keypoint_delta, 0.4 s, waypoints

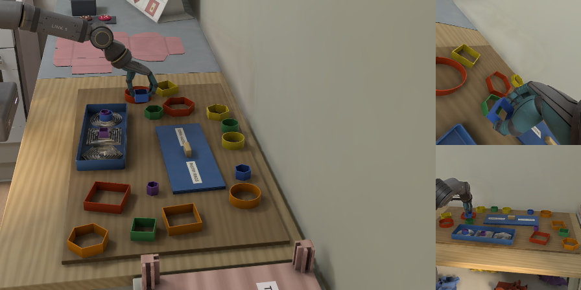R -205 705 1518, 1 100 0, 97 -1 23, 34, tips 13 16 104, 17 62 105, 3 63 105. Base. Camera 1661, 2 50 87, 100 -3 0

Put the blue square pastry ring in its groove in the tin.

R424512389513499507486500493t501511498i500492498m500497499 B500500500
